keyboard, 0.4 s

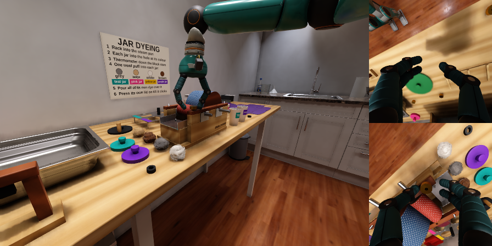R 22 71 443, -5 100 0, -98 -5 -19, 40, tips 0 -31 147, 12 25 147, -12 26 146. L -579 75 -194, 9 100 4, -94 9 -32, 34, tips 0 26 146, 12 -25 146, -12 -25 147. Base. Head -46 17. Camera 1084, 0 30 96, 100 0 0

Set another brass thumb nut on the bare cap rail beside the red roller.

R> d6 w1 x5 thumb 0 4 -1
